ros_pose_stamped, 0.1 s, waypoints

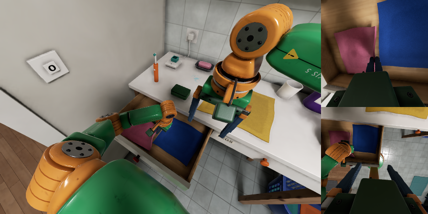R 328 32 1055, 0 0 -100, 0 -100 0, 80. L 350 221 785, 0 25 -97, -2 -97 -25, 3. Camera 117 43 1343, 53 35 -78, 55 -84 0
right_pose: {position: {x: 0.3281, y: 0.0319, z: 1.0546}, orientation: {x: 1.000, y: 0.000, z: -0.001, w: 0.001}}
right_gripper: {position: 0.0800}
left_pose: {position: {x: 0.3504, y: 0.2210, z: 0.7847}, orientation: {x: -0.992, y: 0.008, z: 0.000, w: 0.128}}
left_gripper: {position: 0.0028}

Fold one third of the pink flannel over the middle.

right_pose: {position: {x: 0.3279, y: 0.0316, z: 1.0546}, orientation: {x: 1.000, y: 0.000, z: 0.000, w: 0.000}}
left_pose: {position: {x: 0.3510, y: 0.2244, z: 0.7846}, orientation: {x: -0.994, y: 0.008, z: 0.000, w: 0.111}}
left_gripper: {position: 0.0000}
